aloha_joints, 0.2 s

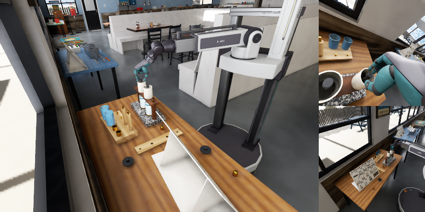R joints 35 87 98 -18 -53 30, 591 -425 241, 1 -1 -100, 51 -86 1, 29, tips 15 26 122, 23 71 123, 7 70 123, -8 29 74, -18 31 66. Torso joints 707. Base. Camera 1251 397 683, -60 -60 -53, -69 72 -4
[0.619, 1.524, 0.098, -0.309, -0.930, 0.529, 0.31, 0.015, 0.026, 0.122, 0.023, 0.071, 0.123, 0.007, 0.070, 0.123, -0.008, 0.029, 0.074, -0.018, 0.031, 0.066, 0.707, 0.000, 0.000, 0.000]

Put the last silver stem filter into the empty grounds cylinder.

[0.617, 1.547, 0.097, -0.305, -0.953, 0.521, 0.43, 0.016, 0.018, 0.122, 0.023, 0.075, 0.123, 0.006, 0.078, 0.123, -0.008, 0.030, 0.076, -0.017, 0.032, 0.068, 0.707, 0.000, 0.000, 0.000]
